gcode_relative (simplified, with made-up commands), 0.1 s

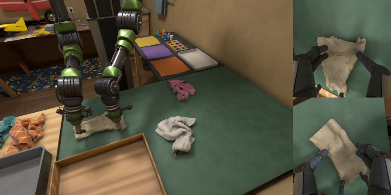R 512 -245 60, -34 1 -94, -87 37 32, 70, tips 0 -44 146, 12 42 147, -12 42 147. L 533 -94 32, -34 -1 -94, 94 0 -34, 70, tips 0 45 145, 12 -43 146, -12 -42 146. Base. Camera 985 -63 600, -69 21 -70, 32 95 -4

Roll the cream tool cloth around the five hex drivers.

T1 G91 G1 X-0.1 Y-1.8 Z0.7 A0.3 B-0.2 C-0.2 S68.0
T1 M100 (thumb) 0.0 2.6 -0.2
T1 M100 (index) 0.0 -2.1 0.0
T1 M100 (middle) 0.0 -2.1 0.0
T2 G91 G1 X0.0 Y0.4 Z1.9 A0.0 B0.0 C0.0 S70.0
T2 M100 (thumb) 0.0 -5.8 0.0
T2 M100 (index) 0.0 4.2 0.0
T2 M100 (middle) 0.0 4.2 0.0
